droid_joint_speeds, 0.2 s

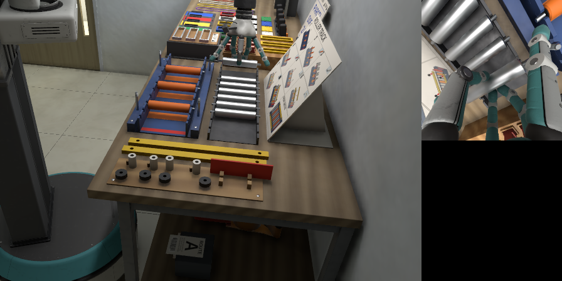R joints -4 60 66 -13 59 -57, 719 1 879, -7 -19 -98, 37 91 -21, 23, tips 0 -20 146, 99 -32 141, 9 17 145, -9 17 145, -101 -33 139. Torso joints 728. Base. Camera 221 -1242 1425, 26 78 -56, 96 -27 6

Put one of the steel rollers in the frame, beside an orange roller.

[-0.06, -0.67, 0.79, 0.09, -0.15, 0.03, 0.94, 0.000, 0.000, 0.000, 0.000, 0.000, 0.000, 0.000, 0.000, 0.000, 0.000, 0.000, 0.000, 0.000, 0.000, 0.000, 0.000, 0.000, 0.000, 0.00]
